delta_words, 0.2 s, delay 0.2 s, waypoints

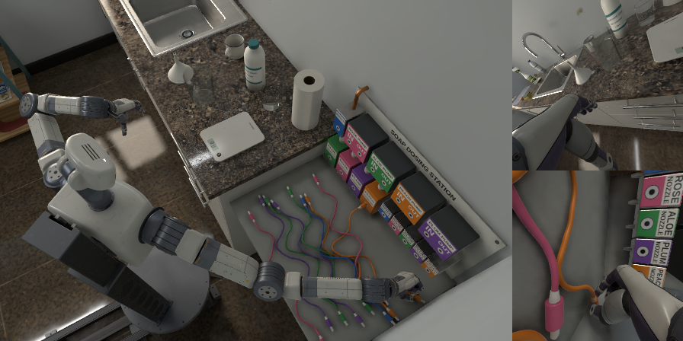R 482 1352 275, 62 66 -43, 57 0 82, 3, tips 15 33 124, 16 58 125, 6 44 72, -10 40 64, -21 39 58. L -526 1174 903, 0 100 0, -47 0 -88, 96, tips 15 12 123, 21 -106 124, 4 -106 125, -13 -107 122, -28 -104 102. Base. Camera 1375, -4 87 50, 100 4 0

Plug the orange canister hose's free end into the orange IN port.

R left 50 up 40 away 60 tipaway 6 ccw 12 tipleft 13 close 3t501514495i502487495m500500496r500500496l501500496 L left 1 up 1 tipaway 0 B500500500
